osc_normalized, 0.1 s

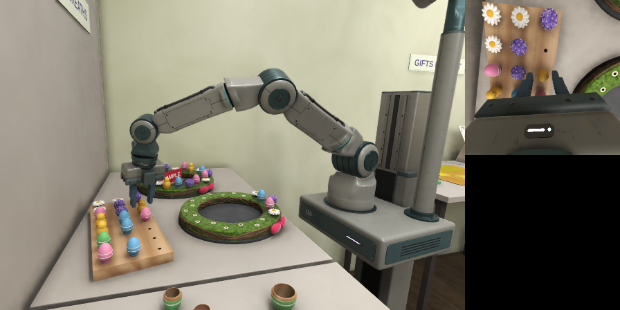R 717 -151 66, 8 -22 -97, -95 -30 -1, 39. Base. Camera 753 641 358, -37 -91 -19, -93 37 3

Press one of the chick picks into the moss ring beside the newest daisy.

[0.002, -0.001, -0.035, 0.000, 0.000, 0.000, 0.29, 0.000, 0.000, 0.000]
